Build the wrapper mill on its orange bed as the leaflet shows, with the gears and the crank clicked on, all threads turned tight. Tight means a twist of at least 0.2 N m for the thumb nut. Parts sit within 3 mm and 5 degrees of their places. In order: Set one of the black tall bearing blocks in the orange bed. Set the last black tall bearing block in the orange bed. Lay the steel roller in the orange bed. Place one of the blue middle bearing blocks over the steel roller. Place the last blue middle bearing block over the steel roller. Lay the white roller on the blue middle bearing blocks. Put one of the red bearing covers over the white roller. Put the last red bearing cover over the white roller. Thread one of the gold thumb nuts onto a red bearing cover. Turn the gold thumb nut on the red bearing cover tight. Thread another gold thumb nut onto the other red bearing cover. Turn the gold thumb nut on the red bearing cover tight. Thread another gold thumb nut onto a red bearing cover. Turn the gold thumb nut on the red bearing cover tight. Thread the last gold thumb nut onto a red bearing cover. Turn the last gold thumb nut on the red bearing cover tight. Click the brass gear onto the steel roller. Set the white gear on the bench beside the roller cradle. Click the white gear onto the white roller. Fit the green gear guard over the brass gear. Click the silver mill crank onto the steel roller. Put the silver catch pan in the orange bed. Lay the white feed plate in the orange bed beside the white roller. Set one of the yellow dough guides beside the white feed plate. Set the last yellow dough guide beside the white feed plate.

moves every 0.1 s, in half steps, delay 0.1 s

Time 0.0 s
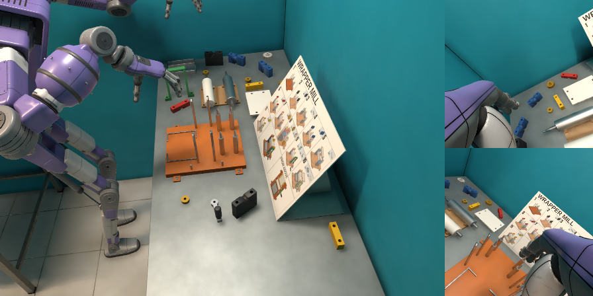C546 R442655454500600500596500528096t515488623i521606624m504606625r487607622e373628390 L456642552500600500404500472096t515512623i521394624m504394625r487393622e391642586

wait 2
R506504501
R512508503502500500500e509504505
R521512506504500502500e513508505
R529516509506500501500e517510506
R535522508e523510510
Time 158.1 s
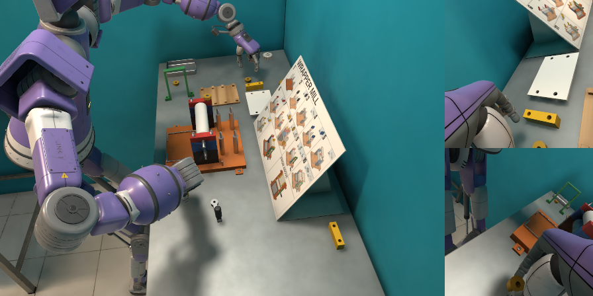C546 R456711408504600501469500595009t516529624i515563626m507544566r490541557e419635336 L512705557500600500419500558036t515488625i515418626m506457574r490460566e427626571

R505430510510452466500
R505432510510450464500
R506432508510450462500
R506432508512450463500
R508432508512450465500
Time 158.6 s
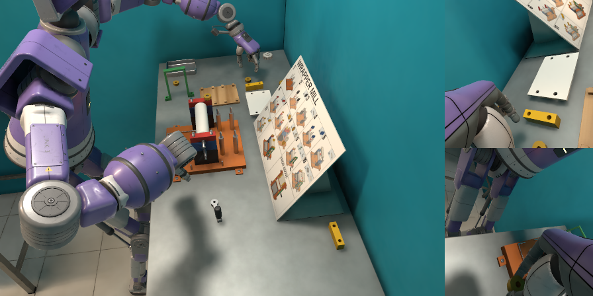C546 R458691411533593518432510572009t516529624i515563626m507544563r490542556e415625333 L512705557500600500419500558036t515488625i515418626m506457574r490460566e427626571

R510432507510450464500
R510434509510450464500
R508434508510450464500
R510434509512450463500
R512432507512450463500
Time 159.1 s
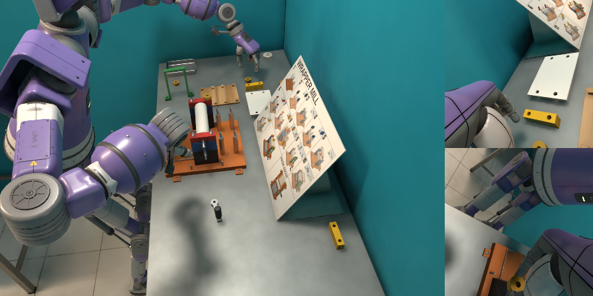C546 R461673414546576545413530538009t516529624i515563626m507544563r490542556e413619332 L512705557500600500419500558036t515488625i515418626m506457574r490460566e427626571

R512432509512450463500
R513430513516454465500
R519430523522460471500
R524432541533468480500e528510508
R527446564538474494500
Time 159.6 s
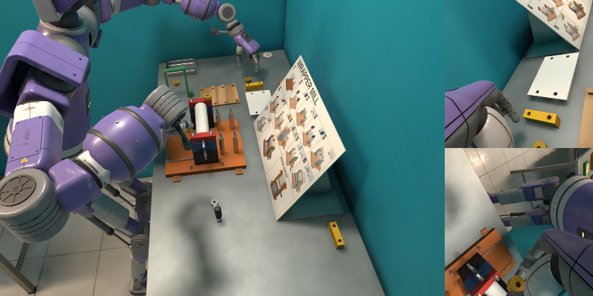C546 R464653420542553574416554509009t516529624i515563626m507544563r490542556e416619333 L512705557500600500419500558036t515488625i515418626m506457574r490460566e427626571

R521476589534474510500
R514502611525468521500
R510516617519468525500e618578582
R508518617517468525500e607568594
R506520608513470525500e593556599
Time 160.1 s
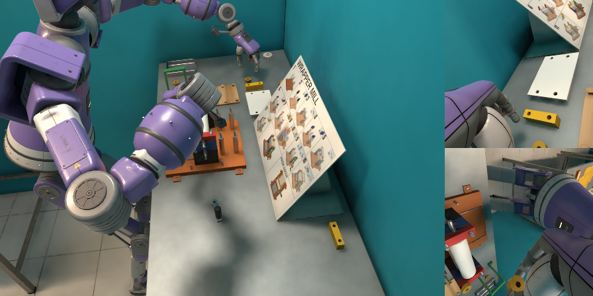C546 R468649443518537591409542501009t516529624i515563626m507544563r490542556e437633345 L512705557500600500419500558036t515488625i515418626m506457574r490460566e427626571

R505522592507474522500e577544596
R502520574497478518500e561524585
R501520554487482511500
R500520532476486507500
R499524512466490502500
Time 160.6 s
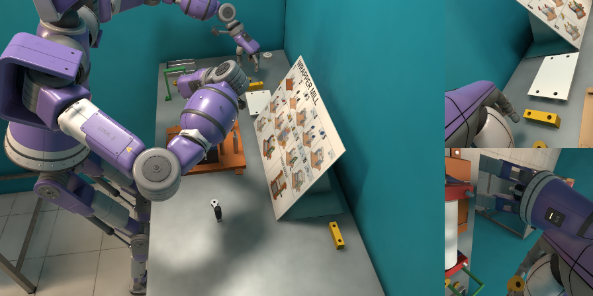C546 R468654465490536593405525480009t516529624i515563626m507544563r490542556e456643368 L512705557500600500419500558036t515488625i515418626m506457574r490460566e427626571

R498522492456494498500
R497522476450496493500
R494524462443498489500e521452511
R492526456441498489500e521452513
R494526456439498489500e521458519
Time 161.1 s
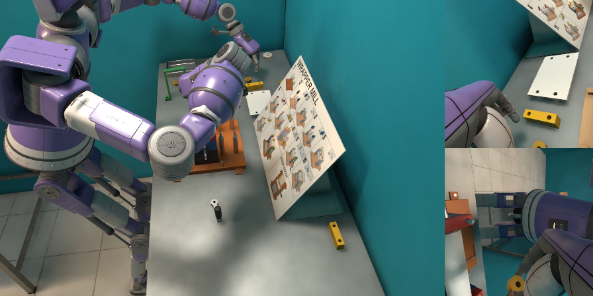C546 R467662462486569571407516466009t516529624i515563626m507544563r490542556e463635375 L512705557500600500419500558036t515488625i515418626m506457574r490460566e427626571

R494526458439498487500e521466527
R492526458437500487500e520462531
R492528458439500487500e520454533
R494532462445498489500e518452535
R496534468454498492500e514460535
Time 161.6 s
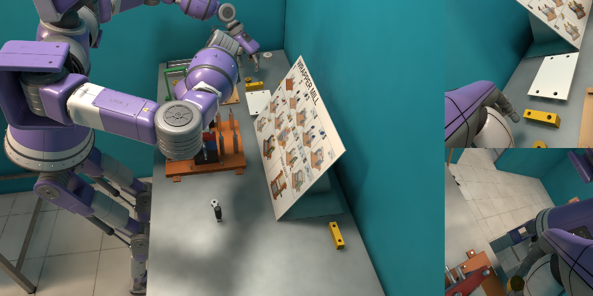C546 R465670448495597524409506459009t516529624i515563626m507544563r490542556e469624382 L512705557500600500419500558036t515488625i515418626m506457574r490460566e427626571

R497538482472500494500e509486525
R498538492486500497500e503506512
R498524498
hold
hold
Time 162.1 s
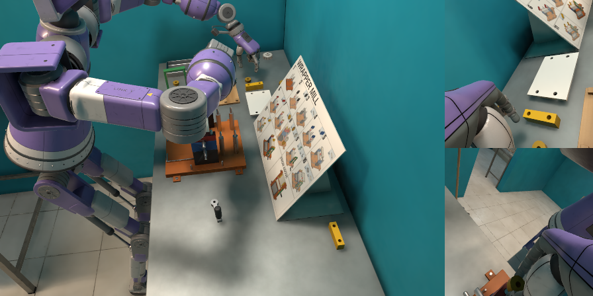C546 R465679443500600500409500458009t516529624i515563626m507544563r490542556e471621387 L512705557500600500419500558036t515488625i515418626m506457574r490460566e427626571

R500500500
hold
R500502498500500502500
R498504498
R498506500
R500506500
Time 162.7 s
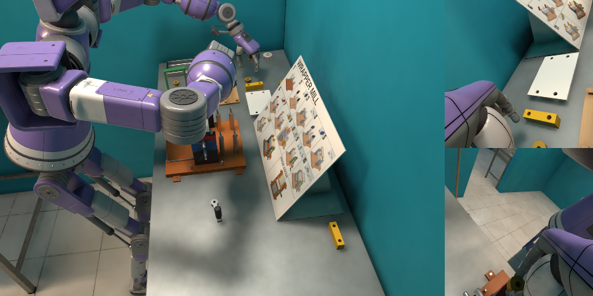C546 R465680442499600500409499458009t516529624i515563626m507544563r490542556e471621387 L512705557500600500419500558036t515488625i515418626m506457574r490460566e427626571

R500506500
R500506500
R500506500
R500508500
R500508500
